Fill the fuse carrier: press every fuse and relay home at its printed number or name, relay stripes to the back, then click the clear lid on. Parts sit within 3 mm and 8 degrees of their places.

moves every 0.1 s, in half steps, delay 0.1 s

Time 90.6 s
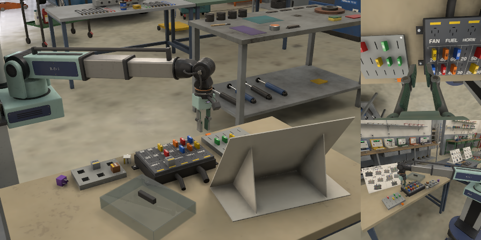C525 R520675612500600500412500452020e499620622

R563594556
R537592534
R517576517
R505546504
hold
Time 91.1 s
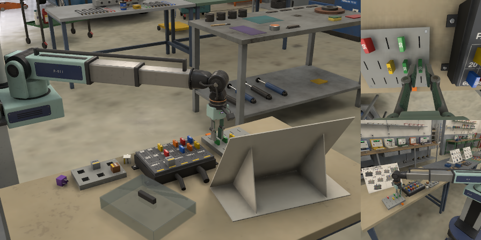C525 R530692621500600500412500452020e506635628

hold
R500502500
hold
hold
R500500500500500500480
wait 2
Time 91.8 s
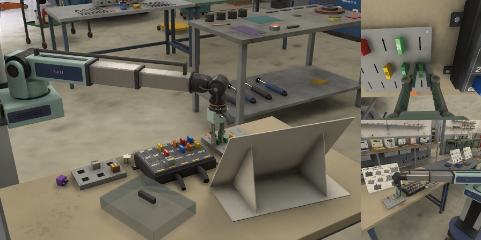C525 R530693621500600500412500452020e506636628

hold
hold
hold
R500484500
R498458499
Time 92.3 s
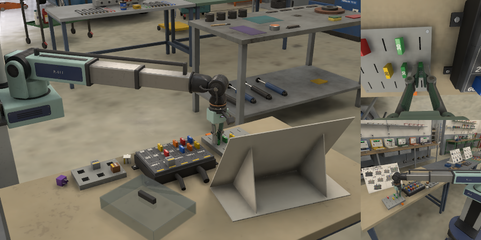C525 R530693621500600500412500452008e506635628

R485428493
R463406485
R434408473
R409424462
R391452455
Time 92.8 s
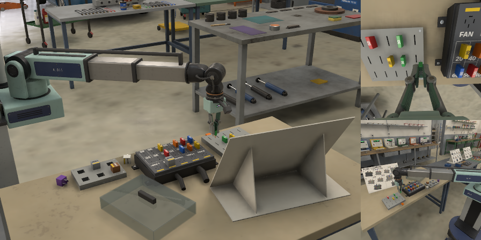C525 R525679619500600500412500452008e501624626

R379474451
R375488447
R373496445
R376506448
R381518452
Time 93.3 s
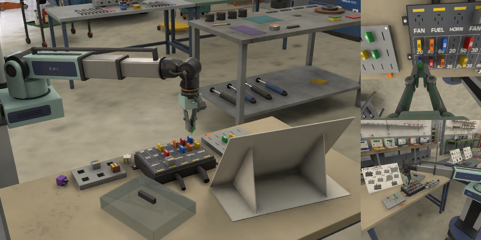C525 R498673607500600500412500452008e473618616

R403532460
R434544473
R466540484
R487528494
hold
